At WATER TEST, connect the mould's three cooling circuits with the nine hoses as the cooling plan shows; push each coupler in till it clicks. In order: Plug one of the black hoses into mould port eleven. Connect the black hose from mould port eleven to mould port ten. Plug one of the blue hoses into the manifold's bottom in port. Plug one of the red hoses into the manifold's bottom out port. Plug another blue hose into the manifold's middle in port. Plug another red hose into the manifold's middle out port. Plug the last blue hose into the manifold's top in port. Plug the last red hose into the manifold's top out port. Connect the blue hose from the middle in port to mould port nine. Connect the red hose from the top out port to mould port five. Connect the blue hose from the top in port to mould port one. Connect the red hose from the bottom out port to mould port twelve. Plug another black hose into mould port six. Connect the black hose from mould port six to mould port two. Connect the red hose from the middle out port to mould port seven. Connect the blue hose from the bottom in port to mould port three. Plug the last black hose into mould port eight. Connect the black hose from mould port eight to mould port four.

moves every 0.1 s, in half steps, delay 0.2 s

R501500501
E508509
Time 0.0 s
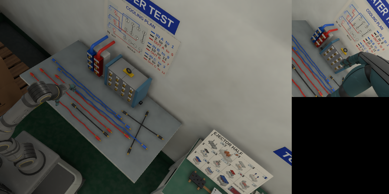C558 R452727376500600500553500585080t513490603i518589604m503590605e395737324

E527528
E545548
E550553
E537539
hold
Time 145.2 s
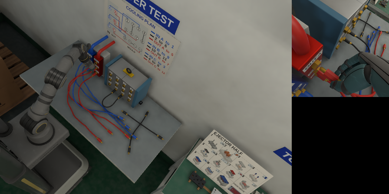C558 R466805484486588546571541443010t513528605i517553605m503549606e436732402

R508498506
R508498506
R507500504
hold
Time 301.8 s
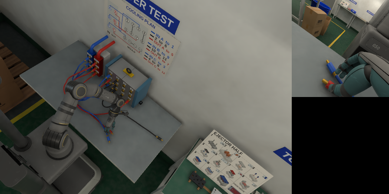C558 R512841382517596479438493422024t513521605i518557605m503558605e461748398

R500530500
R496518504
R488508508
R483504511
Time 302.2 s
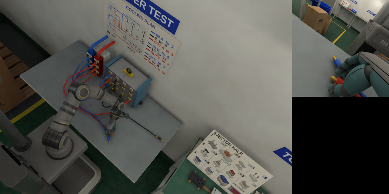C558 R512847381517596479438493422024t513521605i518557605m503558605e463751399

R481502512e480504508
R483502514e479506509
R483502514m500499500e477508511
R483502514e483504508
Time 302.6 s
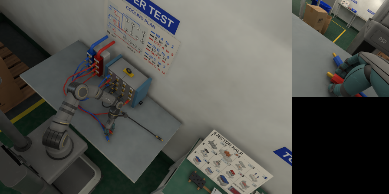C558 R509847383517596479438494422024t514521605i518557605m504558605e460752400

R484502512t498500500
R487502510
Rm499500501
hold
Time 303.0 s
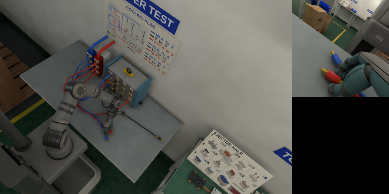C558 R507847385517596479438494422023t514521604i518557605m504557605e457752401

Rt497500500m499501501
hold
Rt499503500i500497500m500498500
Rt500505500i500495500m500495500
Ri500495500
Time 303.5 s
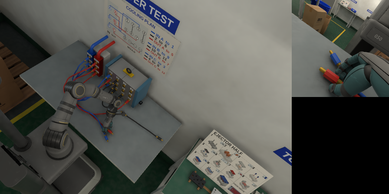C558 R506847386517596479438494422022t513522605i518557605m504556605e457752401

Rt500506500i500494500m500495500
Rt500500499i500496500m500494500
Ri500499500
Rt500500499i500500499m499493499
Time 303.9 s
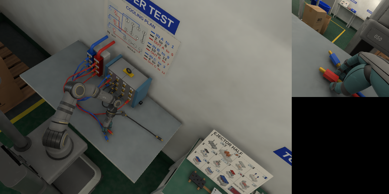C558 R506847385517596478438493422016t513525605i518552606m504554606e457752401

R503504503m499493499
Rt500499501m499492499
hold
Rm500492499
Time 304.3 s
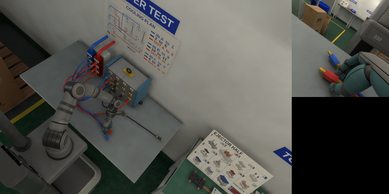C558 R506847385517596478438493422016t512524604i518553605m503553607e457752401

Rm500491498
Rt500501499
Rm500490498
hold
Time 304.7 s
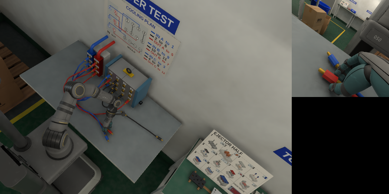C558 R506847385517596478438493422015t512523605i518553605m503549607e457752401

Rm500492499
R504506504t501505499i500497499m501496497
Rt501514497i499492498m501493496
Rt502521493i499488495m501490494
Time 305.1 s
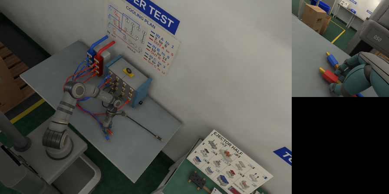C558 R506847385517596478438493422014t513523604i518552605m503547607e457752401

Rt502521493i499488496
hold
Ri500488496
Rt502520492i500487495
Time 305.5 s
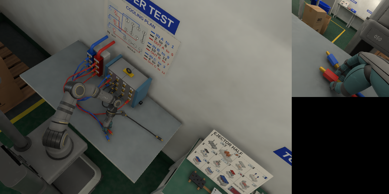C558 R506847386517596479438493422010t513526604i517551605m503547606e457752401

Rt502521492
hold
hold
R508494509
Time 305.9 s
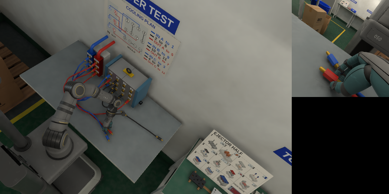C558 R506847386517596479438493422010t513526604i518551605m503547606e457752401

R515482519
R528468535500498500500
R533458543501492499500t501515495i499491497m501492497
R525438540504478496500
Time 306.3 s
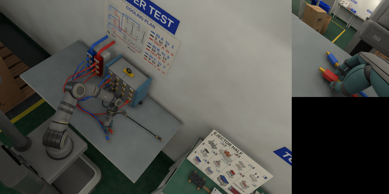C558 R508844389517596479438494422010t513526604i518551605m503547606e458752401

R509416530510462493500
R488398517514448492500m500491496
R477394511516438490500
R473400512517434492500t501516495i499490497
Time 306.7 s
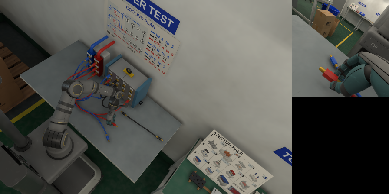C558 R511831395524596488455500411010t513526604i518551605m504547606e451742398

R477410519517432495500t501519494i499488496m501490496
R484422535518430496500t502521492i499487495m501490495
R493434554518430499500t502522492i500486495m501489495
R498454574518430499500
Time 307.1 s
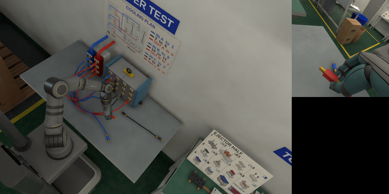C558 R507814399528595510495512401010t513526604i517550605m503546607e439724383

R504474588518432502500
R505496598518430505500
R510514601518432507500t502524491
R520536597518434507500
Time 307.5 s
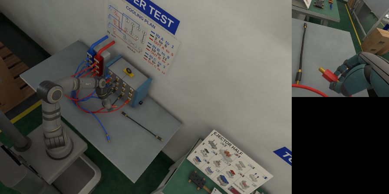C558 R506808415518593531537523410009t513525605i518550605m502546607e438719375

R532550591517438509500
R541554577514450509500
R542548565510464507500
R538534549
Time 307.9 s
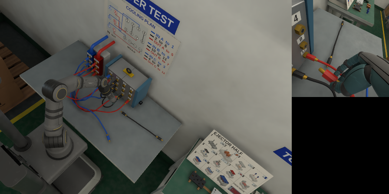C558 R510815431499590543566533433009t513526605i518550605m502546607e444723381

R533522538504492502500
R521512522
Rt502521493i499488495
Rt501517495i499490497m502491496
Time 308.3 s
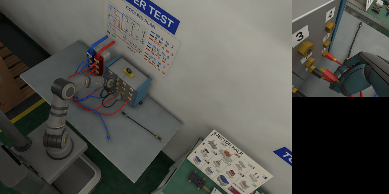C558 R515820439493589545571536440009t513526605i518550605m502546607e450728386

hold
Rt501518494
Ri499489496m501490495
R506498500500496500500
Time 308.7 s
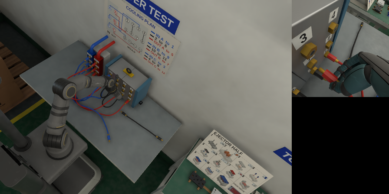C558 R516820439494589546571536440010t513525605i518550606m503546607e450728387

R508498503501490499500
R511498506501486499500
R510498504501486499500
R510498504
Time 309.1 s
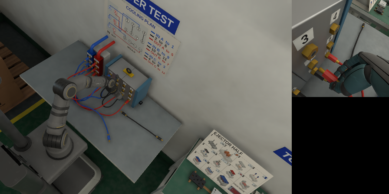C558 R516820440492589546574536443010t513525605i517550606m503546607e451728386

R508498506t501520494i500488496
R508498509t502522493i499487495m501489495
R507498507t502524491i499486494m501488494
R508500506t502525491i499485494m502487494
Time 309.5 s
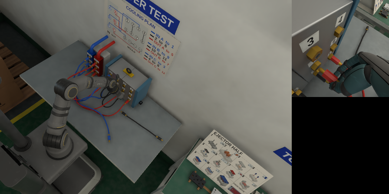C558 R518820441490589546576536446010t513525605i518550606m503546607e452729386

R508500506t502525490
hold
hold
hold
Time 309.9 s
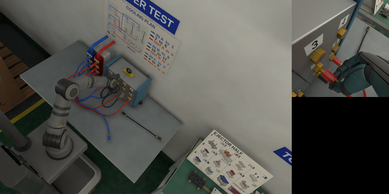C558 R519820442490589545576536446009t514525605i519549605m508545607e453729387

R505498509
R508498512
R510498513
R510498513
R511498517
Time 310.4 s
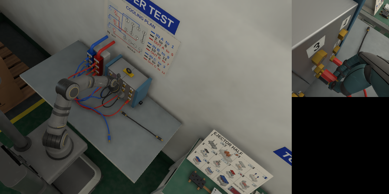C558 R519820443490589545576536446009t514525605i519548605m507545607e453730388

R512498521
R512496524
R511496523
R507494521
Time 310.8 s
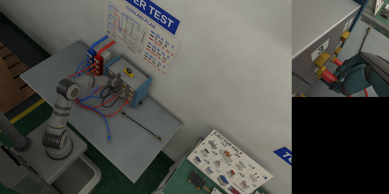C558 R520820444490589545576536445009t514524605i519548605m507545607e454731389

hold
R503496511
R499498501
R497498500
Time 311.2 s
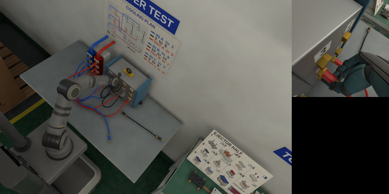C558 R520820444490589544576536445009t513525605i519548605m507545607e454732389

hold
R499498501
hold
R500498503
hold
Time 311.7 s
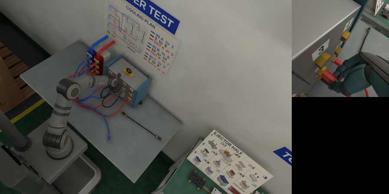C558 R520820444491589545576536446009t514525605i519548605m507545608e453731388

Rt500519493i498491496m496493495
Rt499507498i499501499m497503498
Rt499498499i500508499m498510498
Rt499496500i500508500m499511500
Rt499495500i499507500m499511499
Ri499503500m499505499
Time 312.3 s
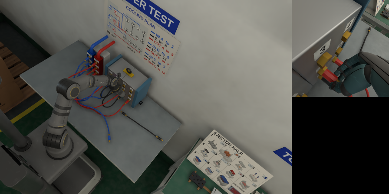C558 R520820444491589545576536446015t513524605i518553605m504551606e453731388

Rt500499500
R500496497i500499500
R493482490
R486466480
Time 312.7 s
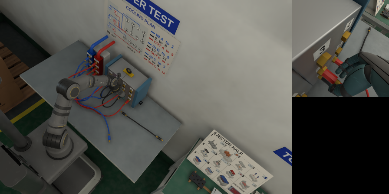C558 R520820444491589546576536446024t513521605i517558605m503558605e453731388

R475452468500508500500
R467446460500520500500
R461446454500534500500
R459448451500544500500
